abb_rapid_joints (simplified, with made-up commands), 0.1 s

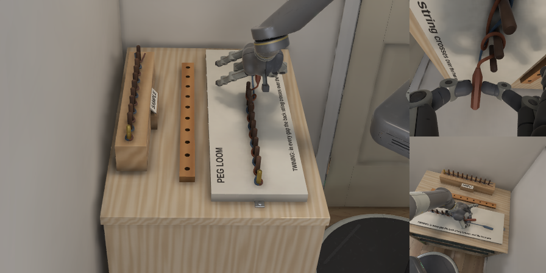R joints -47 22 -10 120 -64 56 18, 531 157 900, 41 -45 -79, 74 67 0, 12, tips 0 -21 158, 30 112 167, 0 15 160, -30 112 167. Torso joints 668. Base. Camera -327 1425 1862, 50 -60 -62, -76 -65 2
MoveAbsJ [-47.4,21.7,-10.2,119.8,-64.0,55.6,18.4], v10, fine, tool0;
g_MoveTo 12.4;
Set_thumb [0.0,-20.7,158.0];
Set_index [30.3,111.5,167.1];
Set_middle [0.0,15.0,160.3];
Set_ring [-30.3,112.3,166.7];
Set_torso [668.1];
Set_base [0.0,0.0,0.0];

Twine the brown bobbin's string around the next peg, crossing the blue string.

MoveAbsJ [-43.9,20.6,-11.0,120.6,-63.2,52.6,15.6], v200, fine, tool0;
g_MoveTo 0.0;
Set_thumb [0.0,-19.6,157.0];
Set_index [30.3,111.2,167.5];
Set_middle [0.0,10.9,158.7];
Set_ring [-30.3,112.6,166.4];
